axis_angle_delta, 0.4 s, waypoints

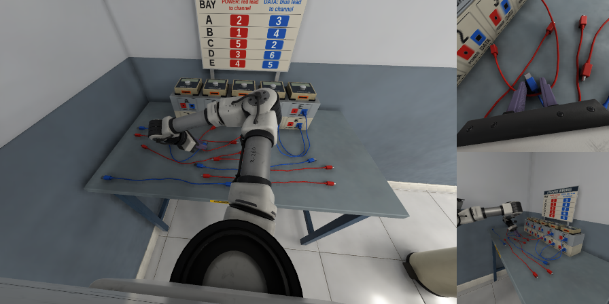R 723 173 16, 43 -51 -75, -76 -65 0, 28. Base. Head 5 50. Camera 247 7 544, 64 6 -76, 9 -100 0

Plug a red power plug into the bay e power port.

position: 3.1 -0.7 4.6; rotation: 0.25 -0.16 0.96 3.8; gripper: 2.8
base: 0.0 0.0 0.0
